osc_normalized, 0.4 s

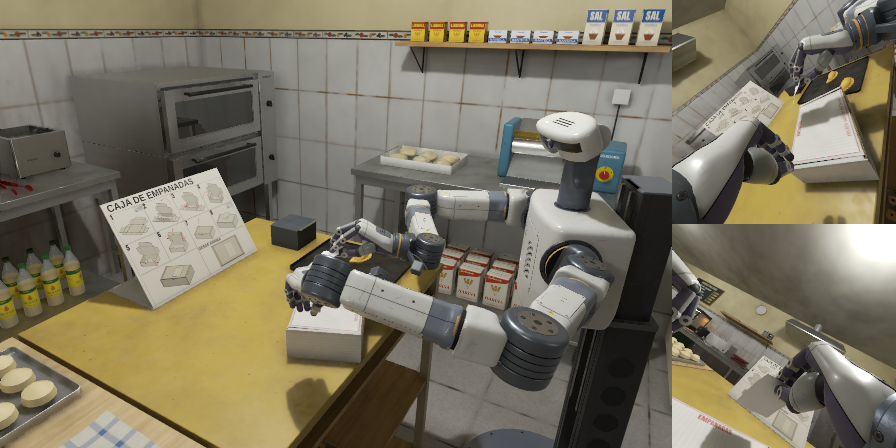R 597 147 1073, 87 9 -48, 47 5 88, 0, tips 15 40 123, 21 50 125, 4 52 124, -12 48 120, -27 49 109. L 601 350 1036, 15 -29 -95, -45 83 -32, 0, tips 15 -41 125, 21 -53 126, 4 -53 125, -12 -51 122, -28 -53 110. Base. Camera 388 1167 1568, 19 -91 -38, -98 -20 1

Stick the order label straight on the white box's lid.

[-0.113, 0.225, -0.120, 0.010, -0.012, 0.050, 1.00, 0.000, 0.000, 0.000, 0.000, 0.000, 0.000, 0.000, 0.000, 0.000, 0.000, 0.000, 0.000, 0.000, 0.000, 0.000, 0.050, 0.054, -0.020, -0.024, -0.022, -0.180, 1.00, 0.010, -0.103, -0.040, -0.006, 0.049, -0.019, -0.001, 0.010, -0.008, 0.000, 0.000, 0.000, 0.000, 0.000, 0.000, 0.000, 0.000, 0.000]
